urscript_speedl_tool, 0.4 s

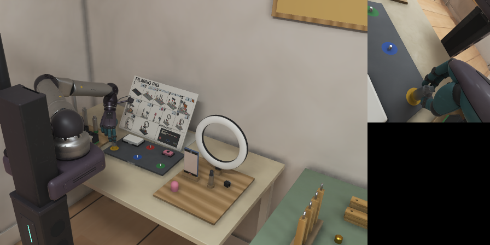R -327 968 1627, 0 100 -1, 3 -1 -100, 16, tips 12 30 124, 24 62 126, 6 60 125, -10 43 56, -22 41 51. Base. Camera 1781, 1 47 88, 100 -2 0

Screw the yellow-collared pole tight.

speedl(in_tool([-0.001, 0.000, 0.000, 0.00, 0.00, 0.00]), a=5)
rq_move(180)
set_thumb([-0.012, -0.049, 0.006])
set_index([0.003, 0.039, 0.004])
set_middle([0.000, 0.031, 0.004])
set_ring([0.001, -0.003, 0.003])
set_little([-0.001, -0.002, 0.003])
set_base([0.001, 0.000, -0.002])
